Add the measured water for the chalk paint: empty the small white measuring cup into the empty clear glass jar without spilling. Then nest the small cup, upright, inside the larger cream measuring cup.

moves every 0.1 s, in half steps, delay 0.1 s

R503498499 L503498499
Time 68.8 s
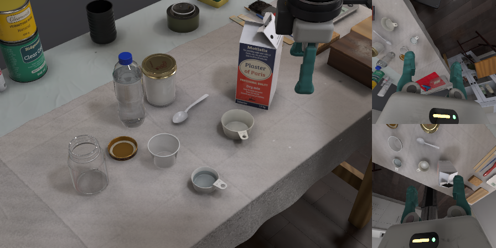C544 R511623491500600500509500600072e578532477 L536610388500600500491500400072e603517380

L504504502500494500500
L507512508500482500500
L510524516500470500500
L512534521500458500500
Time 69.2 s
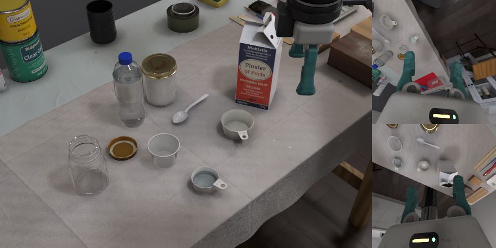C544 R511623491500600500509500600072e578532477 L537612389500600500499500400072e603518380

L513540525501450498500
L512542527502446496500
L512544527502446495500
L512544527502446495500
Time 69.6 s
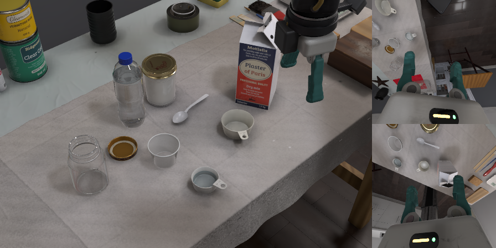C544 R511623491500600500509500600072e578532477 L539620394502600500533500406072e598518381

L511544529504444495500
L509542528504446495500
L507544527507446494500
L506544527510446493500
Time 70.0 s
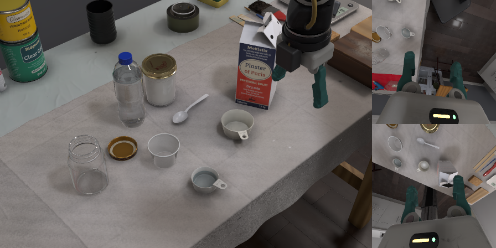C544 R511623491500600500509500600072e578532477 L540630400506600504566499424072e591520383

L505544528510446493500
L502542529511446494500
L498542530513446495500
L497542527515448496500
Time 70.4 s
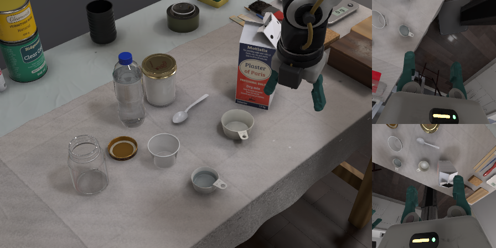C544 R511623491500600500509500600072e578532477 L540639406507599513589499455072e583524386

L492540527515448496500
L488540526517448497500
L482538525518448499500
L479536523519448502500
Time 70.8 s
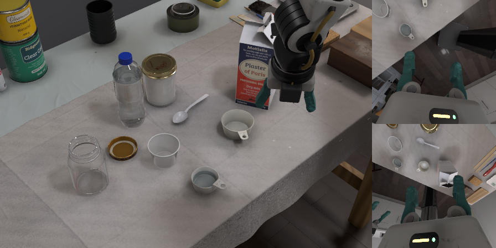C544 R511623491500600500509500600072e578532477 L538648411504597525599499489072e575529386

L472534523521448503500
L465530519522448505500
L458526514523448508500
L456520509522450510500
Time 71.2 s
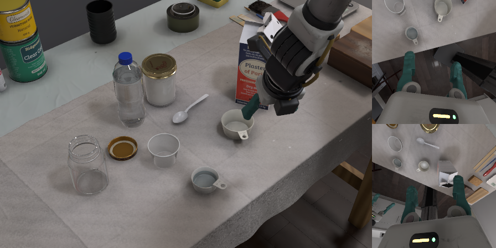C544 R511623492500600500509500600072e578532477 L532655416491592537597499525072e566535379

L451512506524450511500
L448504503523450513500e486616338
L445496499521452516500e502622360
L449492497520454518500e512618391
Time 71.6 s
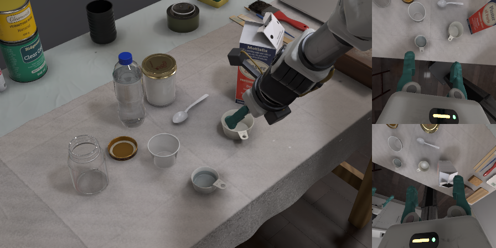C544 R511623491500600500509500600072e578532477 L523658418472586543583499556072e559552352

L456492495516460518500
L466492498513470515500
L481494498507482510500
hold
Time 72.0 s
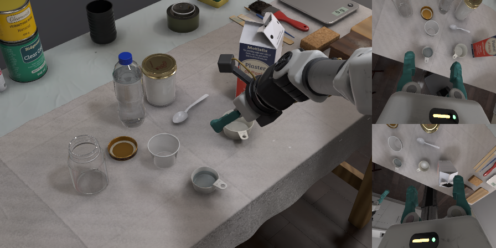C544 R511623491500600500509500600072e578532477 L515657417454578542567499575072e561570336

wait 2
L502498501
hold
L504496502
hold
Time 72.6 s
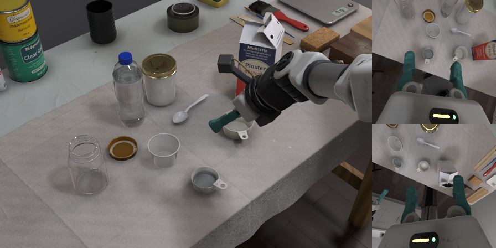C544 R511623491500600500509500600072e578532477 L514657417452577542565500576072e562573335

hold
hold
L503500499
R502506501e497510501 L503506499e500510500
R502518501e497522501 L503518499e500522500
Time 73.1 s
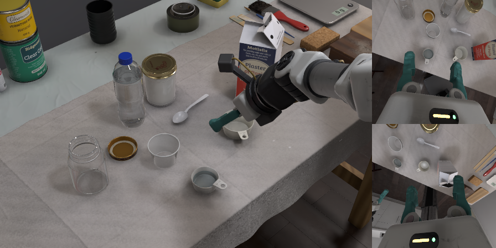C544 R511623491500600500509500600072e578532477 L514657417452577542565500576072e562573335

R504532500e498536499 L502532501e500534500
R503542499e498544499 L502544501e499544502
R503554499e495550502 L502554501e497556501
R502554501e495550502 L502554501e498556499
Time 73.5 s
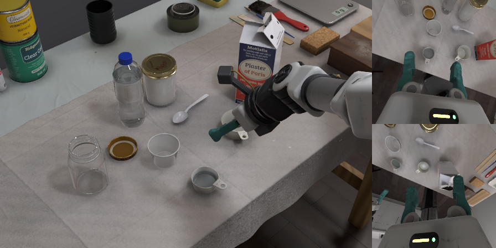C544 R511631491500600500509500600072e578538477 L514665417452577542565500576072e562579335

R504548502e497548501 L502546501e500548500
R503546499e498548499 L504546500e500546500
R504544500e498548499 L504544500e500546500
R503544499e497548501 L504546500e499546502
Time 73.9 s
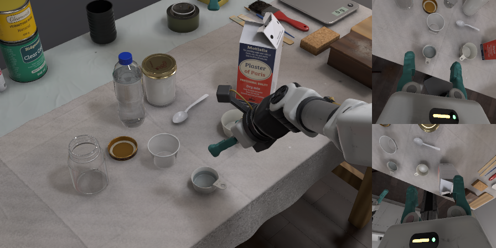C544 R511641491500600500509500600072e578547477 L514675417452577542565500576072e562590334

R502542501e497548501 L502544501e499544502
R502542501e497548501 L502544501e499544502
R502540501e500546500 L502540501e500542500
R503544499e498548499 L503544499e500544500
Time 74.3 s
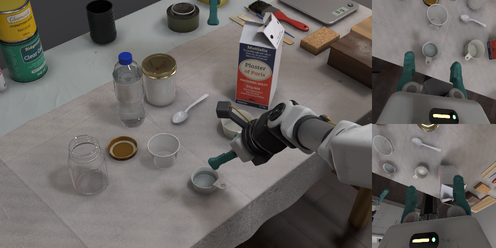C544 R511650491500600500509500600072e578557477 L514684417452577542565500576072e561599335

R503546499e497548501 L503544499e500546500
R503544499e497546501 L503542499e499544502
R504540502e500544500 L502538501e499540502
R502532501e503542499 L502532501e501534503
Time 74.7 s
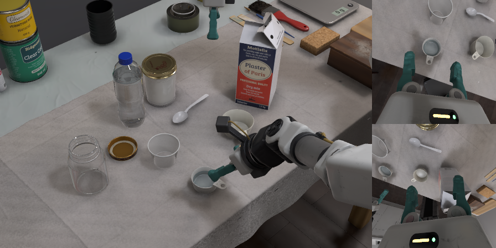C544 R511659491500600500509500600072e578566477 L514693417452577542565500576072e562608334

R502520501e503534499 L502522501e501524503
R502506501 Le500512500
hold
hold
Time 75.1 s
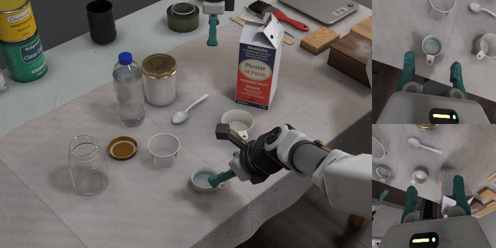C544 R511663491500600500509500600072e579572477 L514697417452577542565500576072e562613334

hold
hold
L500514500502500501474
L498528499
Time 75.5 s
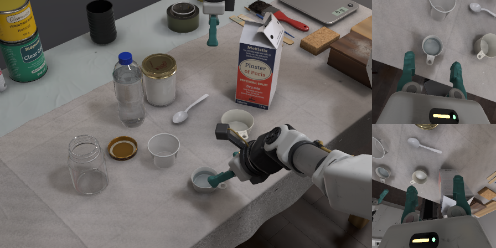C544 R511663491500600500509500600072e578572477 L514697417452577542565500576072e562613334

L498536499500498500500
L498538499
L500536500499498502500
L503532499
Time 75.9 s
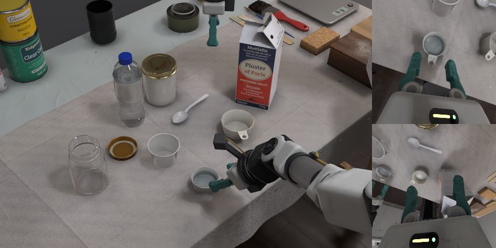C544 R511663491500600500509500600072e578572477 L513705417451577541564500576046e561620334

L503528499
L503524499
hold
L503504499
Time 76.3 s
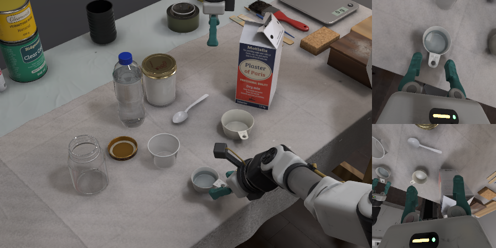C544 R511663491500600500509500600072e578572477 L513710417451576541564500577046e561626334

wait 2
L502498501
L502498501500500500482
hold
L500498500500500500460
L500498500500500500460
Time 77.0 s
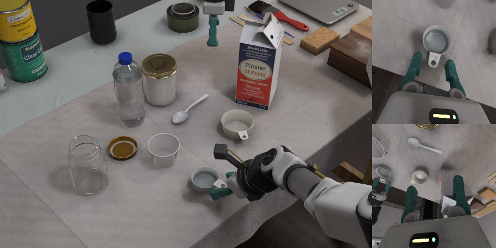C544 R511663491500600500509500600072e578572477 L513711417451577541564500577043e561627334

L502498501500500500478
hold
L503494499
L503488499
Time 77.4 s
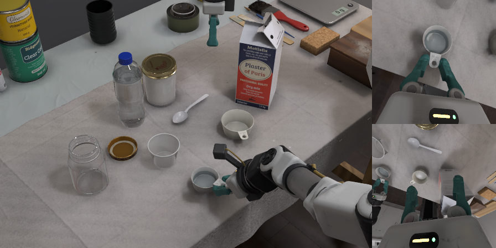C544 R511663491500600500509500600072e578572477 L513711417451577541564500577018e560627335

L503480499
L502472501
L502466501
L502464501
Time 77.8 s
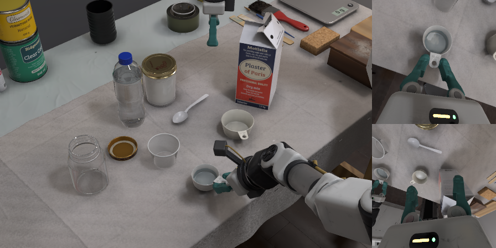C544 R511663491500600500509500600072e578572477 L513707417451577541564500577018e561624334

L502468501
L502476501
L502484501
hold
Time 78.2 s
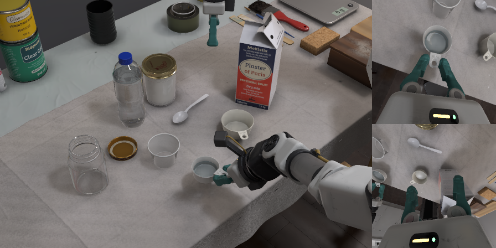C544 R511663491500600500509500600072e578572477 L513701417451577541564500577018e561618334

hold
hold
hold
hold
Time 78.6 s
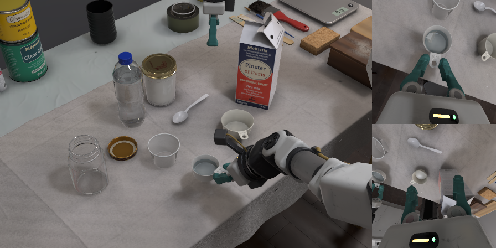C544 R511663491500600500509500600072e578572477 L513700417451577541564500577018e561617334

hold
hold
L500488500500496500500
L495476502500490500500
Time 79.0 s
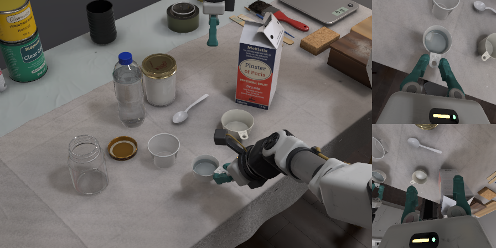C544 R511663491500600500509500600072e578572477 L513700417451577541564500577018e561617334

L486462507500484500500
L474456514502480501500
L457452522500476500500
L442450531500470500500
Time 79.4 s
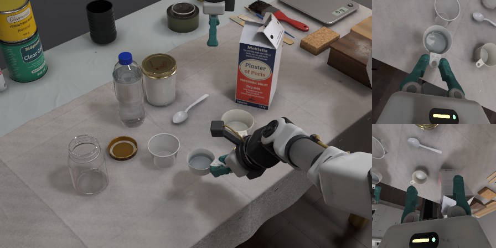C544 R511663491500600500509500600072e578572477 L510694418447577537557500582018e560614336

L430450539499466502500
L424454542501464503500
L421458543501464503500
L422458542501464503500
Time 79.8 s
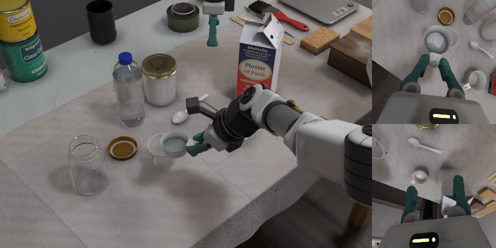C544 R511663491500600500509500600072e578572477 L497685425441577524537500593018e553612347

L425460539499464502500
L431462537499466502500
L441468533499472502500
L453472527501478503500
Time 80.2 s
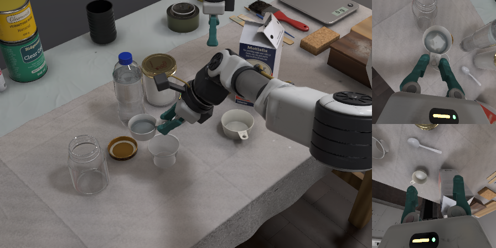C544 R511663492500600500509500600072e578571477 L481678433436577509513500599018e547612362

L468478518501482503500
R503498497 L477484512501488503500
L489492504499494502500
hold
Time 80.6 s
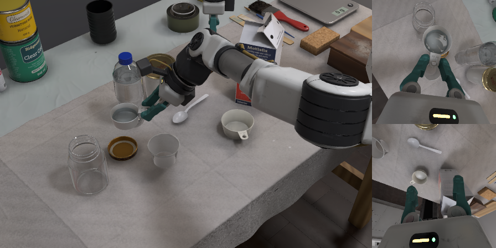C544 R511663492500600500509500600072e578571477 L473674438435576501500499600018e545613372

hold
hold
hold
L502498496
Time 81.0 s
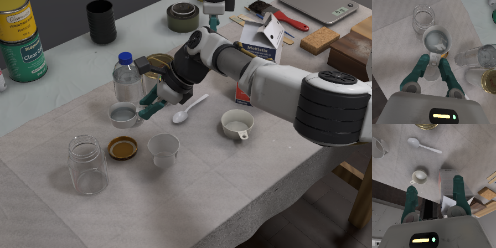C544 R511663491500600500509500600072e578571477 L473674438435576500500500600018e545614373

hold
hold
hold
hold
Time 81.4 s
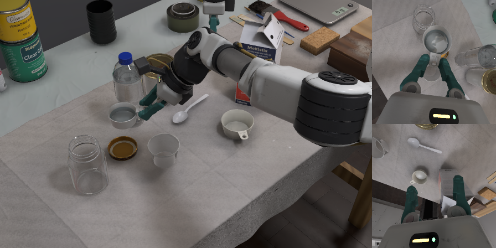C544 R511663491500600500509500600072e578571477 L473674438435576500500500600018e545614372

hold
Le502486510
Le506470516
L495496496
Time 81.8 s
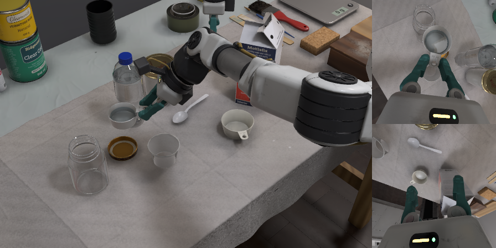C544 R511663491500600500509500600072e578572477 L472674438435576500500500600018e545613373

L485496493
L470498489
L456502485
L446504482504500500500
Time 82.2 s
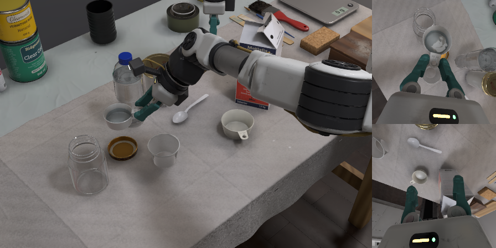C544 R512663492500600500509500600072e579572477 L469674437435576500500500600018e546611375

L440506482508498497500
L448504483514494493500
L463500490523492488500
L480494495530490487500
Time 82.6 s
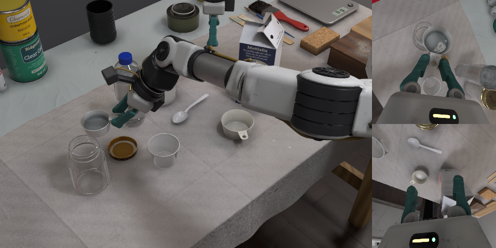C544 R511663491500600500509500600072e579572477 L458675434438578502498495600018e545617378

L492490499533488486500
L498490499530488487500
L498490499532488488500
L496490498532490488500
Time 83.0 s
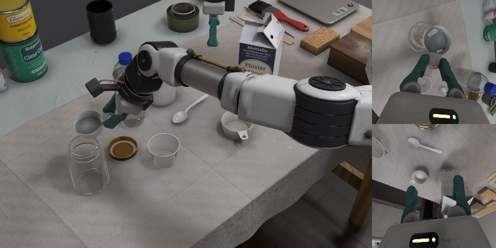C544 R511663491500600500509500600072e579572477 L455674433445582514489475596018e544620377

L497490497532490488500
L497490497532488488500
L497490492534488489500
L497490492533488491500
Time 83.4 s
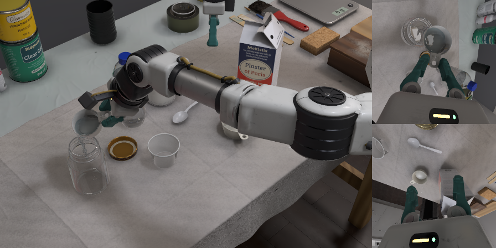C544 R511663491500600500509500600072e579572477 L453673433450582528478457587018e544623374

L497492492533488491500
L499494493533488491500
L498494490534490493500
L498494490534490493500
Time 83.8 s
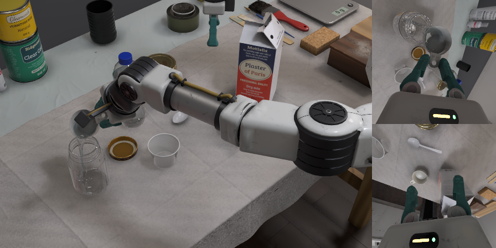C544 R511663491500600500509500600072e579572477 L452671432453577542468440573018e545626370

L499496488534488493500
L500496489534488493500
L500498489533488495500
L501498487535490496500
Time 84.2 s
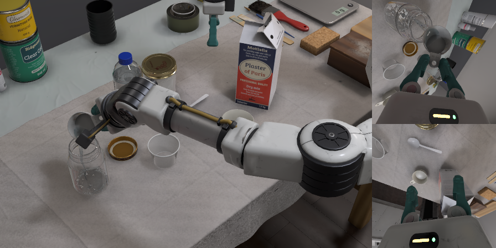C544 R511663491500600500509500600072e579572477 L451671430452568556459427555018e546631364

L501498487535490496500
L499498487534488498500
L500500489534488498500
L502500490534488498500
